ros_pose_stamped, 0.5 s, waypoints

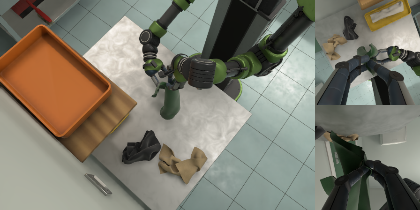R 369 -38 977, 13 98 -18, -99 14 0, 0, tips 0 -4 146, 12 4 147, -12 5 147. L 421 0 1188, 21 -16 -97, -51 -86 3, 0, tips 0 8 144, 12 -4 146, -12 -3 146. Base. Camera 729 210 2141, -21 -19 -96, -66 75 0
right_pose: {position: {x: 0.3692, y: -0.0377, z: 0.9766}, orientation: {x: -0.504, y: 0.579, z: 0.422, w: 0.483}}
right_gripper: {position: 0.0000}
right_thumb: {thumb_x: 0.0000, thumb_y: -0.0045, thumb_z: 0.1456}
right_index: {index_x: 0.0115, index_y: 0.0037, index_z: 0.1466}
right_middle: {middle_x: -0.0115, middle_y: 0.0045, middle_z: 0.1474}
left_pose: {position: {x: 0.4206, y: 0.0003, z: 1.1880}, orientation: {x: 0.957, y: -0.259, z: 0.121, w: 0.050}}
left_gripper: {position: 0.0000}
left_thumb: {thumb_x: 0.0000, thumb_y: 0.0080, thumb_z: 0.1442}
left_index: {index_x: 0.0115, index_y: -0.0043, index_z: 0.1458}
left_middle: {middle_x: -0.0115, middle_y: -0.0032, middle_z: 0.1460}
base: {forward: 0.0000, left: 0.0000, turn_left: 0.000}

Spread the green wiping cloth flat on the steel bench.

right_pose: {position: {x: 0.3762, y: -0.0467, z: 0.9806}, orientation: {x: -0.529, y: 0.583, z: 0.399, w: 0.471}}
right_thumb: {thumb_x: 0.0000, thumb_y: 0.0214, thumb_z: 0.1294}
right_index: {index_x: 0.0115, index_y: -0.0161, index_z: 0.1359}
right_middle: {middle_x: -0.0115, middle_y: -0.0173, middle_z: 0.1350}
left_pose: {position: {x: 0.4262, y: 0.0086, z: 1.1859}, orientation: {x: 0.964, y: -0.230, z: 0.121, w: 0.048}}
left_thumb: {thumb_x: 0.0000, thumb_y: -0.0146, thumb_z: 0.1315}
left_index: {index_x: 0.0115, index_y: 0.0130, index_z: 0.1365}
left_middle: {middle_x: -0.0115, middle_y: 0.0150, middle_z: 0.1361}
base: {forward: 0.0001, left: 0.0000, turn_left: 0.000}
